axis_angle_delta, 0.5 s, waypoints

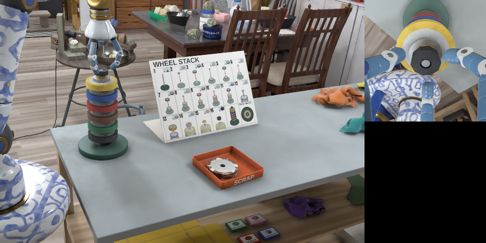R 272 384 298, -1 0 -100, 65 -76 0, 57, tips 0 -37 146, 30 19 146, -29 22 146. Base. Camera 477 -881 732, 4 90 -44, 100 -2 6

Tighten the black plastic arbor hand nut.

position: -3.9 -7.0 4.0; rotation: 0.03 -0.01 1.00 11.5; gripper: 6.9; thumb: 0.0 -0.5 0.0; index: 0.6 0.3 0.1; middle: -0.7 0.0 0.1
base: 0.0 0.0 0.0
